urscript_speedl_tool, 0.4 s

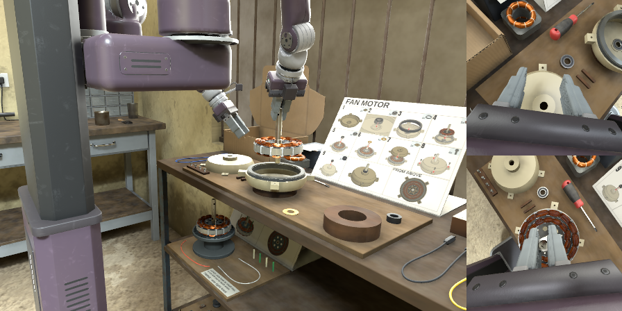R 128 118 959, -9 87 49, 98 -1 20, 15. L 35 213 1200, 62 77 -19, -28 -1 -96, 53. Base. Camera 352, 0 24 97, 100 -1 0

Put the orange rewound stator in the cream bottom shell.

speedl(in_tool([-0.035, -0.006, 0.086, 0.02, 0.01, -0.03]), a=5) # right
rq_move(255) # right
speedl(in_tool([0.000, 0.000, 0.000, 0.00, 0.00, 0.00]), a=5) # left
rq_move(110) # left
set_base([0.000, 0.000, 0.000])
